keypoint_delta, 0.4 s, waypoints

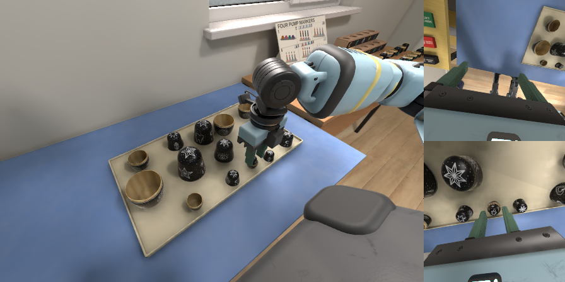R 116 348 287, 1 100 -1, 78 0 62, 34. L -327 71 9, 0 100 0, 83 0 56, 110. Base. Head -34 45. Camera 396, 0 71 71, 100 0 0

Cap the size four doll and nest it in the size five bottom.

R525476514494500495508500506 L500500500
